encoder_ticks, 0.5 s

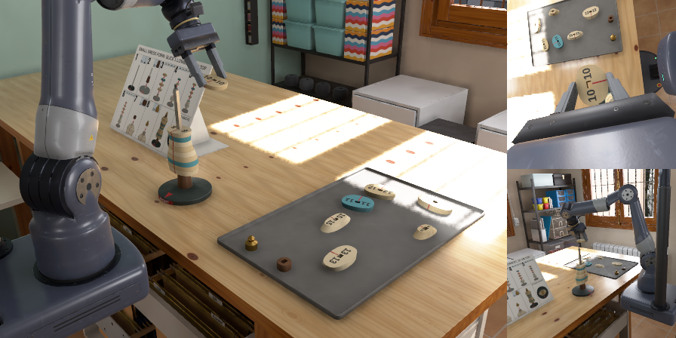R joints -28 23 73 -30 95 110, 472 93 314, 8 -52 -85, -99 -14 -1, 55. Torso joints 589. Base. Camera -228 -888 647, 58 69 -43, 76 -65 -3
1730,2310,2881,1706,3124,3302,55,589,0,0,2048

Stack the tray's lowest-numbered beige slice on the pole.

1573,2352,2835,1682,3267,3447,50,589,0,0,2048
